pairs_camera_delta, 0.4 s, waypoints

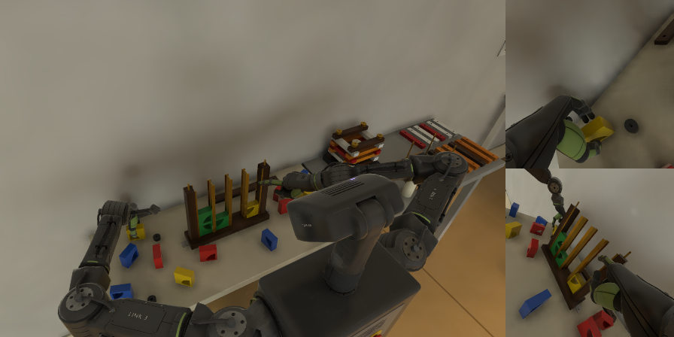R 106 105 1126, -29 64 71, -85 -51 11, 0, tips 28 84 87, 27 143 97, 6 40 64, -10 38 59, -21 38 54. L -400 201 1146, -6 75 65, 23 65 -73, 39, tips 15 -20 124, 24 -74 125, 6 -74 125, -10 -40 66, -22 -39 60. Base. Camera 1736, 5 -75 -66

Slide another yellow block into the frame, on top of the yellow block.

R: position x=+0 y=+0 z=+0 rotation rx=+0.0 ry=+0.0 rz=+0.1 thumb thumb_x=+0 thumb_y=-1 thumb_z=+1 index index_x=+0 index_y=+1 index_z=-1 middle middle_x=+0 middle_y=-1 middle_z=+1 ring ring_x=+0 ring_y=+0 ring_z=+1 little little_x=+0 little_y=+0 little_z=+0 | L: position x=+0 y=+0 z=+1 grip=-21 thumb thumb_x=+0 thumb_y=-11 thumb_z=+0 index index_x=+0 index_y=+11 index_z=+0 middle middle_x=+0 middle_y=+11 middle_z=+0 ring ring_x=+0 ring_y=+0 ring_z=+0 little little_x=+0 little_y=+0 little_z=-1 | base forward=+0 left=+0 turn_left=+0.0
